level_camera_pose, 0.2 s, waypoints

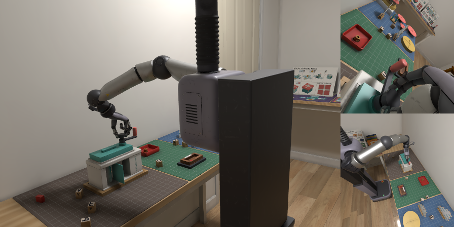R -230 359 1145, 0 100 0, 84 0 54, 23, tips 12 20 104, 20 56 105, 5 56 105, -8 35 48. Base. Camera 552, -1 23 97, 100 5 0
R442590536500600500584500554023t500500500i500500500m500500500r500500500 B500500500

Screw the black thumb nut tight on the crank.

R443590536500600500598500522008t502515496i499493498m500494497
